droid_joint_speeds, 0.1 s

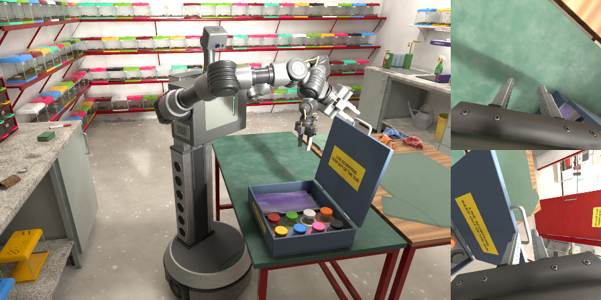R joints 119 4 -107 68 -31 15 29, 698 110 455, 47 67 -57, 33 47 82, 22. L joints 118 47 -120 132 -71 7 -113, 407 307 177, 1 0 -100, 97 -25 1, 46. Torso joints 713. Base. Camera 1116 -956 799, -64 64 -42, 71 71 0

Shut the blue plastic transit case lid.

[-0.06, -0.10, -0.02, -0.14, 0.02, 0.02, -0.03, 0.80, 0.00, 0.00, 0.00, -0.01, 0.00, 0.00, -0.02, 0.58, 0.000, 0.000, 0.000, 0.00]
